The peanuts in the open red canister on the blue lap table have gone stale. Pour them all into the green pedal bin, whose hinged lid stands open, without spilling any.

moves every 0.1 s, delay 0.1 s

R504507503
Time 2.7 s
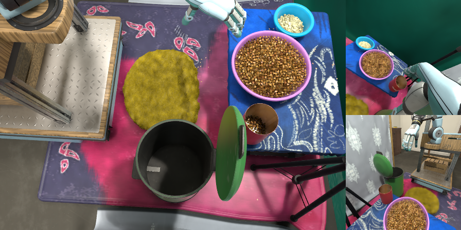C571 R523640357500600500600500494096t515488623i521606624m504606625r487607622l472604602e433522361

Rt500499499i500502499
Rt500492497i500509496m500505498r500502499
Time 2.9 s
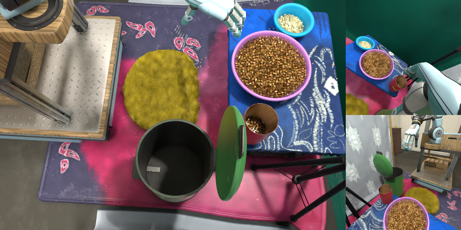C571 R523640357500600500600500494096t515488623i521606624m504606625r487607622l472604602e433522361

Rt498485492i500517490m500512493r500509495l499505497
Rt499480487i500522484m500520486r500516490l499511492
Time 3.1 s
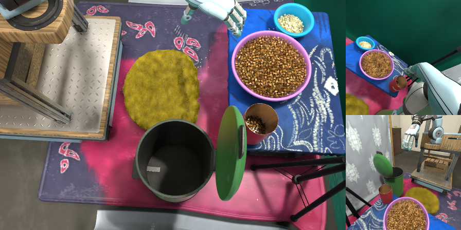C571 R523640357500600500600500495096t515484622i521608623m504609624r487608621l472604602e433522360

Rt500483487m500515488r500517488l498518484
Rt499490490i500510490m500510491l499514487
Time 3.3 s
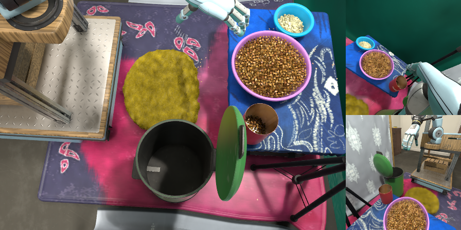C571 R523640357500600500600500495096t514471614i521623615m504621616r487618615l471612597e433522360

Rt501496495i500505495m500507495r500508493
Rr500506495l499504495
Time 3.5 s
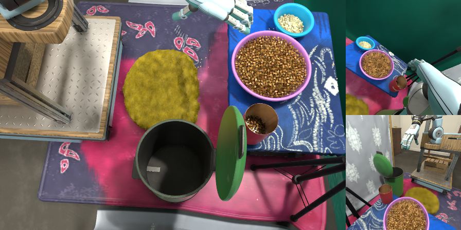C571 R523640357500600500600500495096t514465607i521628608m504627611r487626609l470622588e433522360

Rt501499499m500503498l499503496
R505509502501501500500
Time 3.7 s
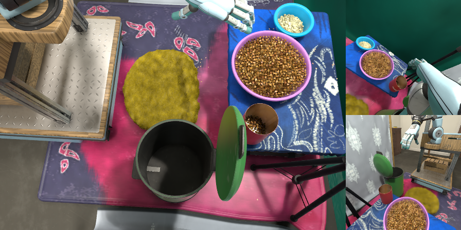C571 R523640357500600500600500495096t515464607i521630607m504630609r487629606l470623586e433522360

R507511501502503500500
R511515500506506499500
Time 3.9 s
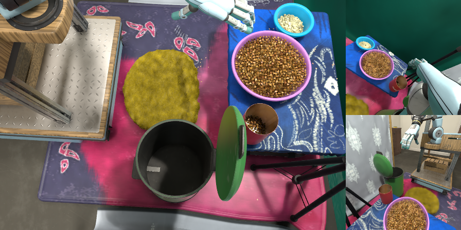C571 R523641357500600501600500494096t515464606i521630607m504631608r487631605l470624585e434522360

R515520500510510498500
R518526500513514498500
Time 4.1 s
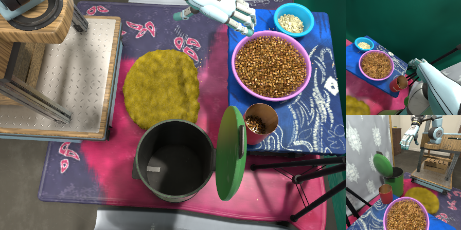C571 R524642357500600504600500491096t515463606i521630607m504631608r487631605l470624585e435522360

R521530500514517497500
R522533500513519496500
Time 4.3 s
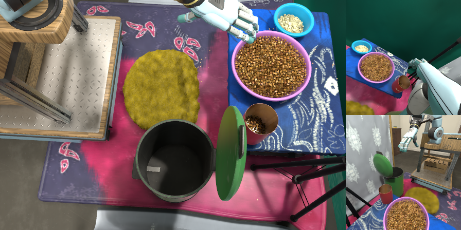C571 R527646357502599511599500483096t515463606i521630607m504631608r487631605l470624585e439523358

R523534500512521495500
R524536500511522494500
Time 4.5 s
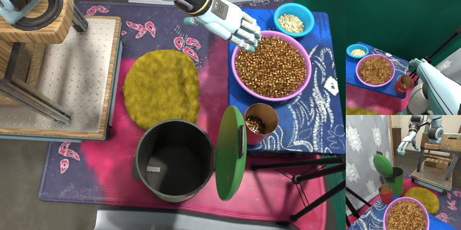C571 R531651357506598519596500472096t515463606i521630607m504631608r487631605l470624585e446525357

R524537500509522494500
R523538501507523493500
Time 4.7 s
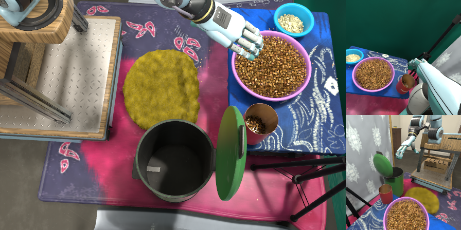C571 R536657358513596525591499458096t515463606i521630607m504631608r487631605l470624585e458530357

R521538501504523492500e538518510
R519538502503523490500e539520511
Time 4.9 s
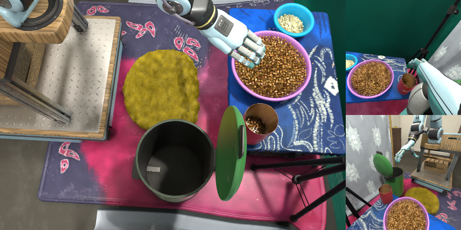C571 R539662358518595526586498449096t515463606i521630607m504631608r487631605l470624585e462532358

R517538501502523489500e540523510
R515537502502522488500
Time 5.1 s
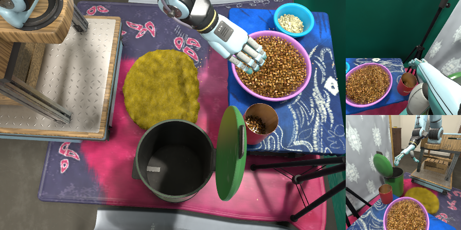C571 R543669358529593524576493436096t515463606i521630607m504631608r487631605l470624585e474538360

R513537502501522488500
R511536502501521487500
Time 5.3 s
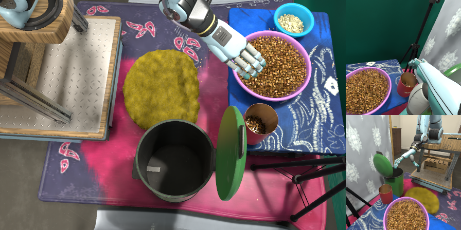C571 R545673358536591522569490429096t515463606i521630607m504631608r487631605l470624585e478541361

R509535502500520486500
R508534502501520485500
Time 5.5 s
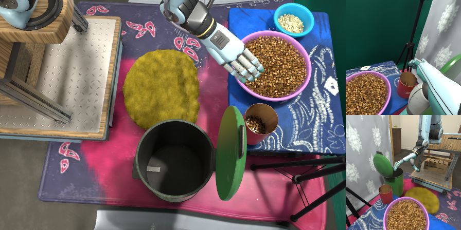C571 R547679358545588518560486421096t515463606i521630607m504631608r487631605l470624585e486548362

R507533502501519484500
R506532500501519483500
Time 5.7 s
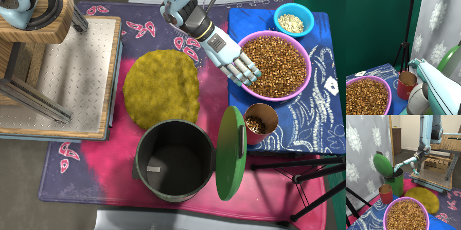C571 R549684358554583513549482415096t515463606i521630607m504631608r487631605l470624585e494555364

R505531500501518483500
R505530499501518482500
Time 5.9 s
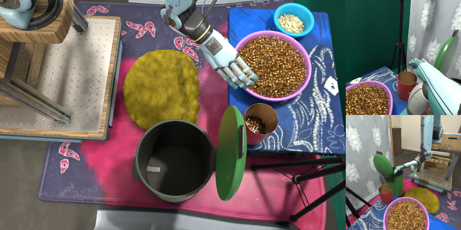C571 R550688358563578507538478410096t515463606i521630607m504631608r487631605l470624585e501563366

R503530499502517482500
R503530497502517481500
